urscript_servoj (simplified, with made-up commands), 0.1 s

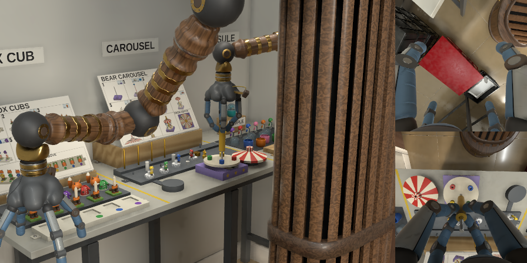R joints 57 77 -108 117 70 -80 14, 563 -235 981, -1 1 -100, 64 77 0, 18, tips 0 -19 178, 19 0 178, 0 19 178, -19 -1 177. L joints -4 42 101 116 -42 -102 -23, 249 653 900, 0 0 -100, 0 -100 0, 195, tips 0 110 179, 110 0 179, 0 -110 179, -110 0 179. Torso joints 485. Base. Camera -886 1140 1487, 73 -63 -25, -65 -76 0
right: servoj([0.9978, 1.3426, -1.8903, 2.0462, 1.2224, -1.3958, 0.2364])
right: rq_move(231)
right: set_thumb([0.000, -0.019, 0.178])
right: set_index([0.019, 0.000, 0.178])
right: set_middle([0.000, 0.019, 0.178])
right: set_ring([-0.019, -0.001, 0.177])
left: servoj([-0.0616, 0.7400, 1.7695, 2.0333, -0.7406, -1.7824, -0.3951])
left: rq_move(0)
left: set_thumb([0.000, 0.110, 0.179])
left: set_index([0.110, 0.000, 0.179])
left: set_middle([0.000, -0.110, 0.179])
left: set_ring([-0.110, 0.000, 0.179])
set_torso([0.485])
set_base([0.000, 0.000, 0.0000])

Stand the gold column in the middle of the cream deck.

right: servoj([0.9978, 1.3035, -1.9308, 2.0122, 1.1703, -1.3678, 0.2255])
right: rq_move(251)
right: set_thumb([0.000, -0.009, 0.173])
right: set_index([0.003, -0.001, 0.169])
right: set_middle([0.001, 0.003, 0.169])
right: set_ring([-0.005, 0.001, 0.170])
set_base([0.000, 0.000, -0.0001])
